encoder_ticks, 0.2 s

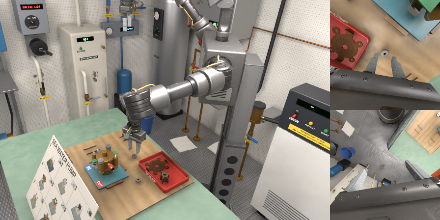R joints 142 7 -142 65 -83 63 126, 573 -241 543, 0 0 -100, 0 100 0, 110. L joints 84 42 -113 114 -67 -15 44, 427 285 67, 0 0 -100, 90 -44 0, 36. Torso joints 885. Base. Camera 235 1295 909, 4 -86 -51, -99 -9 7
3662,2130,429,2784,1100,2761,3478,110,3005,2522,761,3349,1289,1880,2554,36,885,0,0,2048

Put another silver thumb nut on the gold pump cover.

3662,2129,428,2783,1100,2762,3477,110,3002,2521,760,3345,1291,1878,2549,36,885,0,0,2048
